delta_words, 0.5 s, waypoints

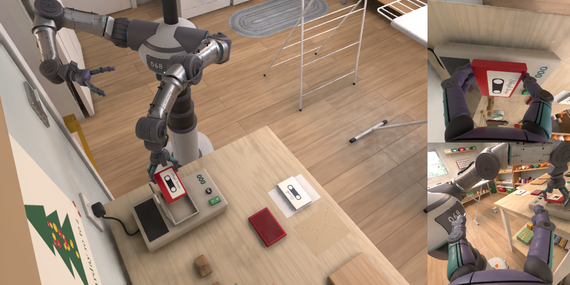R -331 616 680, 99 7 -15, -16 14 -98, 83, tips 0 -50 96, 8 49 97, -8 49 97. L -139 743 418, 10 97 -20, 86 2 50, 59, tips 0 35 97, 8 -35 97, -8 -35 97. Camera 1707, 1 81 58, 100 -1 0

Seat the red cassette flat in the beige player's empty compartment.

R right 0 L down 13 near 3 tipaway 0 close 15t500479498i500516500m500517499
